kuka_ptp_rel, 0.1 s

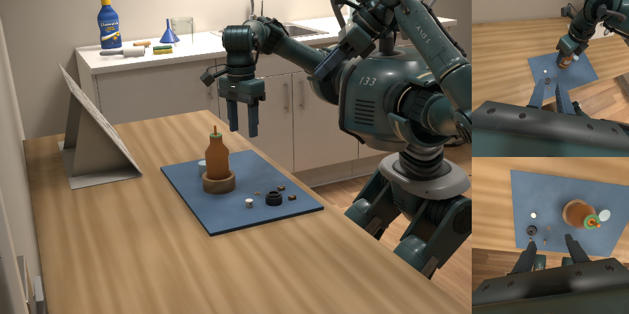R joints 122 -10 -103 51 -55 96 -141, 475 94 182, 1 1 -100, 36 -93 0, 57. L joints 119 68 -55 119 112 -98 35, 344 233 329, 60 -35 -72, -49 -87 2, 23. Torso joints 266. Base. Camera 914 1302 613, -30 -88 -36, -94 35 -6

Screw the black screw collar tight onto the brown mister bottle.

R: PTP_REL {A1 -1.25, A2 -1.28, A3 0.09, A4 1.14, A5 -0.61, A6 -1.78, A7 0.45}
L: PTP_REL {A1 0.01, A2 0.04, A3 0.06, A4 0.04, A5 0.07, A6 -0.07, A7 0.02}
